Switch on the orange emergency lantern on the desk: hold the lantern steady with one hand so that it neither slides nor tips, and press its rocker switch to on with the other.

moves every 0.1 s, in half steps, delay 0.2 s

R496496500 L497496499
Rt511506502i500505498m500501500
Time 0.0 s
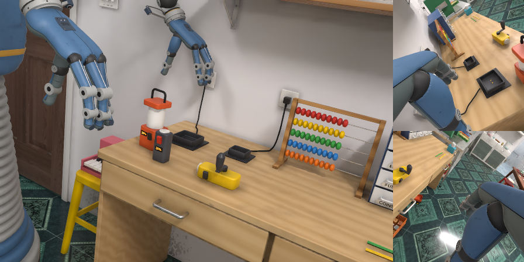C518 R438566460500600500586500450154t526483696i537667699m507668700r478668694e349406466 L496566622500600500414500550153t526517696i537333699m507332700r478331694e430406609

Rt559542501i503524489m500514498r499506498
Rt591589479i506545473m500536493r498519493
Rt576626447i508552462m501554481r494546477 L496496500
Rt512631427i506534472m501555468r494545474
Rt470592445i504517483m501528480r494535473
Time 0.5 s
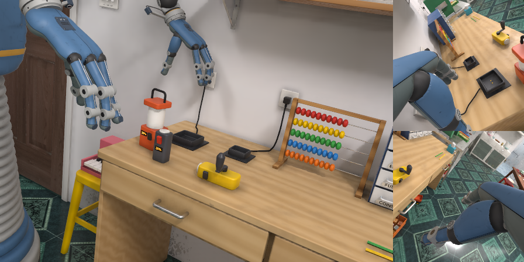C518 R438565460500600500586500450124t610549687i541700682m507697695r476684689e349406466 L496566622500600500414500550153t526517696i537333699m507332700r478331694e430406609

Rt471541475i502508491m500515486r497514487
Rt486510497m500503498r499505495
Rt496492512i503493506m500455528r501481516
Rt487481522i504479517m501366524r506404534
Rt474472524i504464524m501335456r510345487
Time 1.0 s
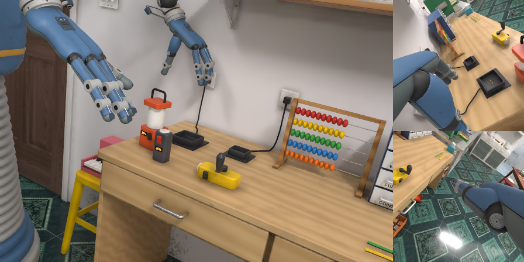C518 R438565460500600500586500450043t598661623i546721664m508739670r470727660e349406466 L496566622500600500414500550153t526517696i537333699m507332700r478331694e430406609

Rt464473516i502474515m501389409r510369419
Rt473486506i501488506r504442407
Rt487497497i500496501
Rt498496501i501501498m500500490
Rt499499499i501502498m500502492r500500497 Lt500499500i500501500m500501500r500501500
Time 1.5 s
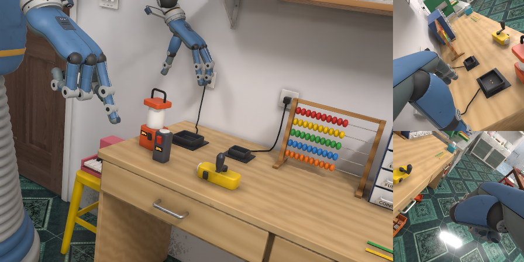C518 R438565460500600500586500450000t557628650i549675695m509563612r481559601e350405467 L496566622500600500414500550153t526517696i537333699m507332700r478331694e430406609

R491504510501498497500t500499500i501503498 L494490485t500491502i500509501m500509500r500509500
R483514527500494494500t500498500 L487482464500502500500t500488501i500513501m500512500r500512500
R475526549498490490500t500498500 L480472435500504500500t500485501i500513500m500512500r500512500
R468536565496488486500 L471466410502506499500t500488500i500512500m500512500r500512500
R468544578496486486500 L469464394500508500500t500488500i500511500m500512500r500512500
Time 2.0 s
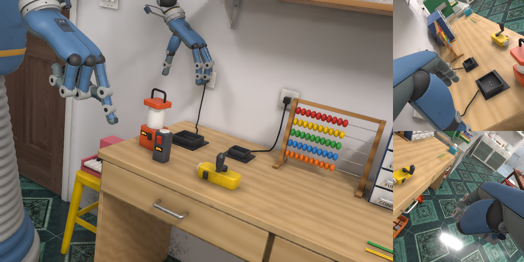C518 R437567463502600500588498452000t556624651i550669698m509565603r481560595e349406464 L495565618500600500414500551136t527506698i537345700m507343700r478342694e429405608

R467548583498484486500 L467468388500508500500t500495500i500506500m500505500r500505500e460482430
R472548585498484486500 L469476389500508500500t500496500i500503500m500505500r500505500
R475548586498484486500 L469480387500508500500t500497500i500502500m500501500
R480548586498484486500 L468484386498508501500t500489500i500506500m500503500
R481550586498484486500 L466488386498508501500t500497500i500502500
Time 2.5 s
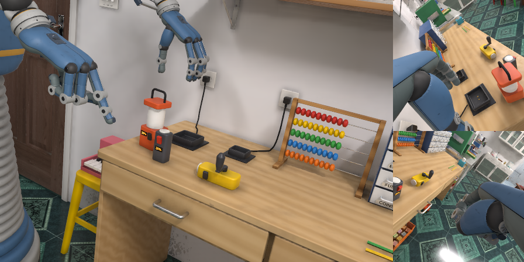C518 R431577480513599497591487462000t556623651i550669698m509565603r481560595e351419457 L489558595500600501416500555111t527493698i537358700m507356700r478356694e419398593

R483550585500484485500e530592505 L466492386498508501500t500503500i500498500e465504443
R485552584498484484500e531594511 L467496388498508501500e467510440
R489550578498484486500 L467500390498508501500
R492546575498486486500 L469506400497508499500e481516460
R496538564499488487500 L474510416497506499500e496512484
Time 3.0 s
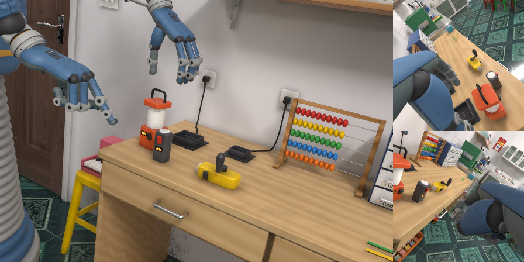C518 R429588499525597496593475474000t556623651i550669698m509565603r481560595e358436459 L482557570500600501420499560108t527492698i537358700m507358700r478357694e408397579

R495532552500490489500 L480512435497506499500e507512497
R499520533500492494500 L487508458
L492502480
L495498493
hold
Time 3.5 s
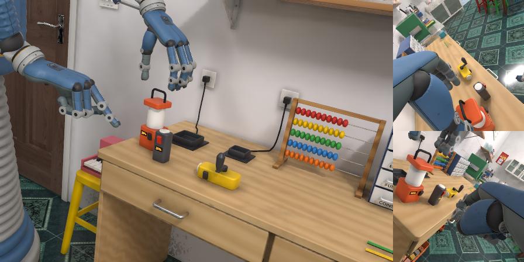C518 R429596511533594497593467482000t556623651i550669698m509565603r481560595e363451464 L478560554500600501422500563108t527492698i537358700m507358700r478357694e404398572

R496496500 L496496500500500500500
hold
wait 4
R496496500 L496494500
R496494500
L495494498
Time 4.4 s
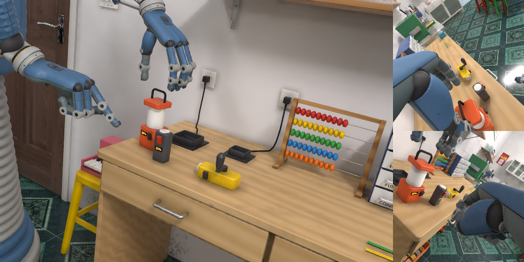C518 R429596511533594497593467482000t556623651i550669698m509565603r481560595e363451464 L477560553500600500422500563108t527492698i537358700m507358700r478357694e404398572

hold
R497498499
hold
R498498501 L496500502t500497500i500504500m500503500r500503500
R504508514500498496500 L496520502t500489500i500512500m500512500r500512500
R512522530499494492500 L495546504t500489500i500512500m500512500r500512500
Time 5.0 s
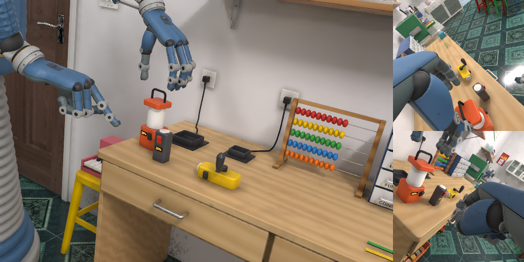C518 R429596511533594497593467482000t556623651i550669698m509565603r481560595e363451464 L477559553500600500422500563108t527492698i537358700m507358700r478357694e403398572

R522540547498490490500 L495570504t500490500i500512500m500512500r500512500
R532548556496486486500 L497576503t500490500i500512500m500512500r500512500e550570501
R536552561496486486500 L498568501t500491500i500510500m500511500r500511500
R536550561496486484500 L496554502499500498500t500491500i500505500m500505500r500505500
R537544558498486484500 L495536498t500501500r500503500
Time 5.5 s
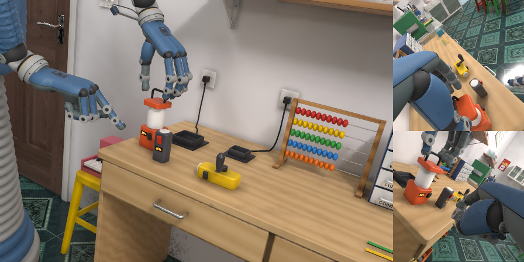C518 R434602518538593498592463487000t556623651i550669698m509565603r481560595e365459469 L477570554499600500422499563076t527478698i537376700m507375700r478374694e408407570

R536538550498488486500 L493526499t500495500i500504500m500501500r500505500
R537532541499490487500e499566529 L495520498t500493499
R535524531498492490500e493560509 Lt501491499i500506499m500503499r500501500
R528516521499492492500e488552492 Lt501490499m500503499r500501500
R520508511500494494500e487542484 L494502500i500506499
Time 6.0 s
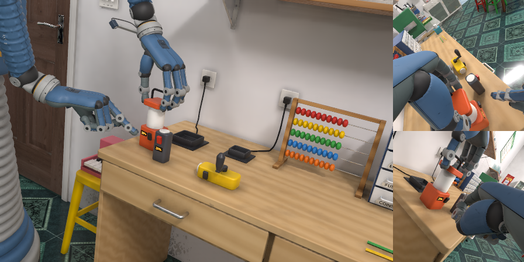C518 R443613531547588500588453498000t556623651i550669698m509565603r481560595e367475479 L477579554500600500422500563071t526476698i537380700m507379700r478383694e412414569

R510502504e489528485 Lt500489499m500503500
Lt501488499
hold
Lt501486498i500508499m500504499r500502499
hold
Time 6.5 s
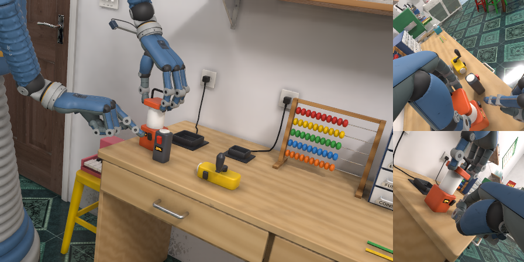C518 R448615534550587501587450501000t556623651i550669698m509565603r481560595e365482478 L477579554500600500422500563070t527476698i537380700m507380700r478382694e412414569

R499498498 Lt501485498i500509499m500505499
R505498502
R510498509 Lt501483498i500510499
R512496512
R510494513 Lt501481498i500511499m500505499
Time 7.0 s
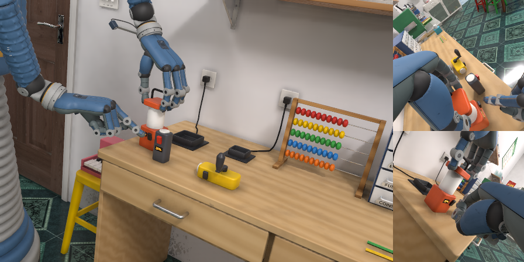C518 R449615534550586501586450501000t556623651i550669698m509565603r481560595e365483478 L477579554500600500422500563070t527476698i537380700m507380699r478383693e412414569

R507492512
R505492511500498500500 Lt501480498i500512498m500506499
R503492507 Lt501479498
Ri501507496 Lt501478497i500513498
R494496496i501508495
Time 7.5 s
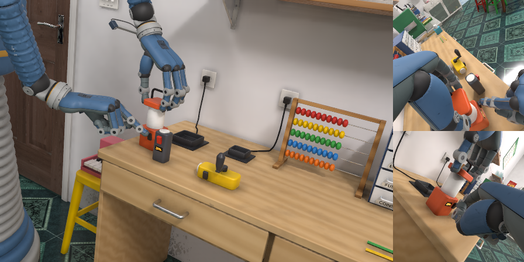C518 R451615537550587501587450502000t556623651i549669698m509565603r481560595e366483480 L477579554500600500422500563069t527476698i537380700m507380699r478383693e412414569

R486498486i501508494 Lt501476497m500507499
R479496474i501507495
R476492469i500502498
R482492477i500499501
Ri500498501
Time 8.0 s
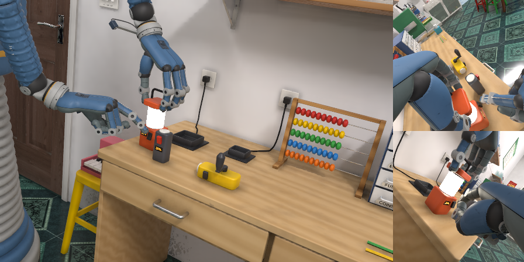C518 R449615535550587501586450502000t556623651i550678692m509565603r481560595e366482478 L477579554500600500422500563069t527475698i537380700m507380700r478383693e412414569

R497496497 Lt501475496i499514497m500507498r501502500
hold
hold
R482492492 Lt500486498i500508499m500504499r500501500
R464486487 L496500500t500499500i500501500m500501500r499500500
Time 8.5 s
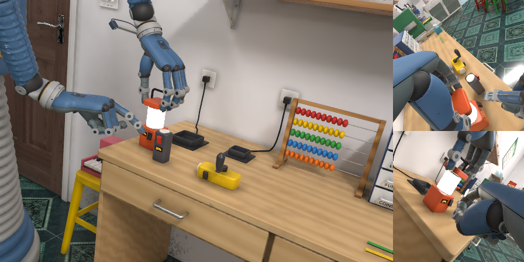C518 R448614532550587501587450502000t556624651i550676693m509565603r481560595e365481476 L477579554500600500422500563069t527475698i537380699m507380699r478383694e412414569

R444476480 Lt500501500i500499500m500499500r500499500
R434466477 L496494500t500502500i500497500m500497500r500497500
R432456476 L496478500t500503500i500496500m500496500r500496500
R438448476 L496452500t500506500i500492500m500491500r500489500
R449454482 L497422499t500513500i500485500m500485500r500482500
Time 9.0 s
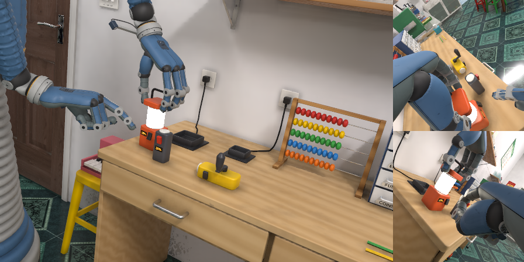C518 R438610529550586501586450502000t556624651i550676693m509565603r481560595e365477472 L477579554500600500422500563074t527478698i537378699m507378699r478380694e412414569

R464462487 L496400502t500515500i500482500m500482500r500480500
R481480495 L500388506t500510500r500486500e483412559
R492488497 L501388517e487410573
Re496504491 L506398530e497420586
R497498499 L509412542e508432596
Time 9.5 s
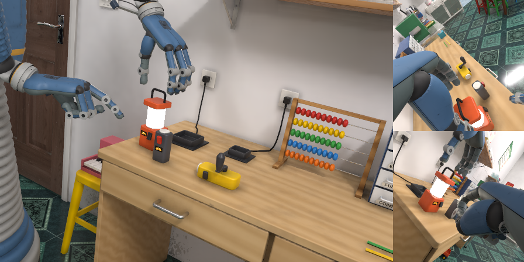C518 R429602526550586501586450502000t556624651i550676693m509565603r481560595e363469467 L477561555501600500422501563111t527494698i537357700m507357699r478356694e407400574

L511434547e516452591
L508454546e520470578
L504476531e520490552
Le519502529
hold
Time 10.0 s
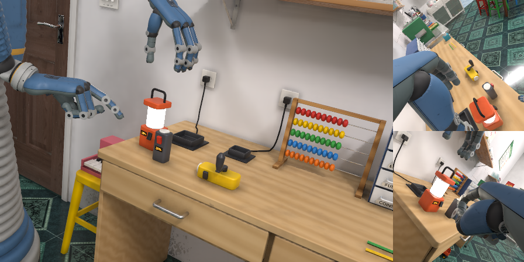C518 R429602526550587501587450502000t556624651i550676693m509565603r481560595e363469465 L480545564501600500422501563112t526495698i537357699m507356699r478356694e405384590

hold
hold
hold
hold
hold
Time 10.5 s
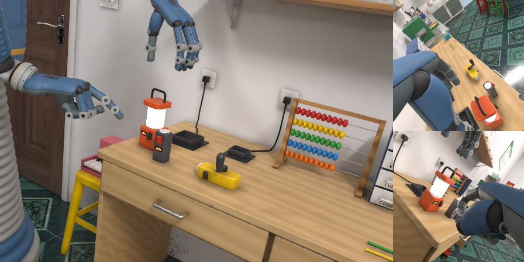C518 R429602526550587501587450502000t556624651i550676693m509565603r481560595e363469465 L480545565500600500422500563112t526495698i537357699m507356699r478356694e406383594

hold
hold
hold
hold
hold
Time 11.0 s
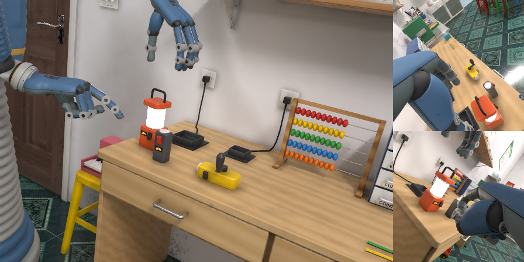C518 R429602526550587501587450502000t556624651i550676693m509565603r481560595e363469465 L480545565500600500422500563112t526495698i537357699m507356699r478356694e406383594

hold
hold
hold
hold
hold
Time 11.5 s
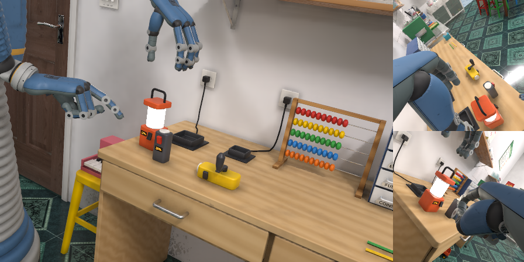C518 R429602526550587501587450502000t556624651i550676693m509565603r481560595e363469465 L480545565500600500422500563112t526495698i537357699m507356699r478356694e406383594

done
